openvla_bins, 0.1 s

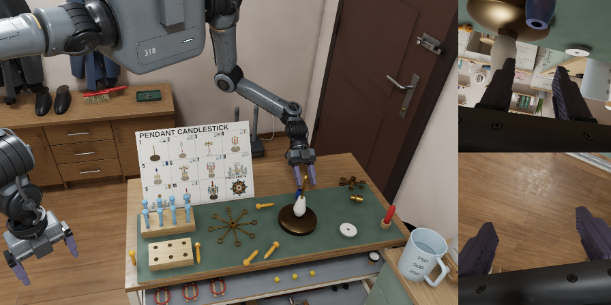R -393 243 780, -2 78 63, 75 -41 53, 94. L 283 110 1310, 13 95 -28, 98 -7 20, 46. Base. Camera 1016, 2 -78 -63

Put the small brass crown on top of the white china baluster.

128 128 128 128 128 128 255 145 121 141 134 110 119 124 128 128 128
